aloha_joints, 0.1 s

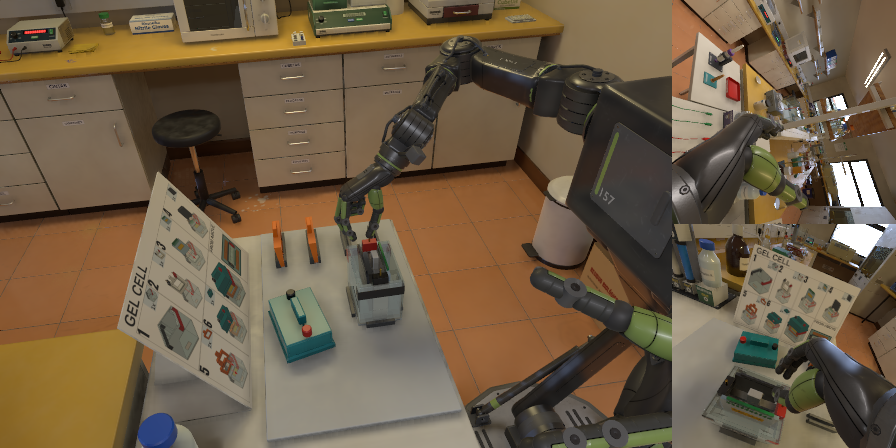R joints 87 71 -96 124 52 -51 79, 469 -223 980, 7 31 -95, 99 -9 4, 18, tips 15 30 124, 24 63 125, 6 63 125, -10 40 65, -22 39 58. L joints 39 57 -2 142 24 -89 157, 467 320 1304, 91 -37 17, -40 -85 33, 96, tips 15 12 123, 21 -106 124, 4 -106 125, -13 -107 122, -28 -104 102. Torso joints 445. Base. Camera 639 488 1586, -13 -77 -62, -98 20 -4
[0.682, 0.996, -0.043, 2.483, 0.412, -1.549, 2.733, 1.00, 0.015, 0.012, 0.123, 0.021, -0.106, 0.124, 0.004, -0.106, 0.125, -0.013, -0.107, 0.122, -0.028, -0.104, 0.102, 1.513, 1.237, -1.679, 2.172, 0.901, -0.893, 1.373, 0.19, 0.015, 0.030, 0.124, 0.024, 0.063, 0.125, 0.006, 0.063, 0.125, -0.010, 0.040, 0.065, -0.022, 0.039, 0.058, 0.445, 0.000, 0.000, 0.000]

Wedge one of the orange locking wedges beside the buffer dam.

[0.684, 0.995, -0.045, 2.483, 0.412, -1.550, 2.733, 1.00, 0.015, 0.012, 0.123, 0.021, -0.106, 0.124, 0.004, -0.106, 0.125, -0.013, -0.107, 0.122, -0.028, -0.104, 0.102, 1.564, 1.279, -1.650, 2.091, 1.067, -0.873, 1.194, 0.19, 0.014, 0.030, 0.124, 0.024, 0.064, 0.125, 0.006, 0.063, 0.125, -0.010, 0.040, 0.066, -0.022, 0.039, 0.060, 0.445, 0.000, 0.000, 0.000]
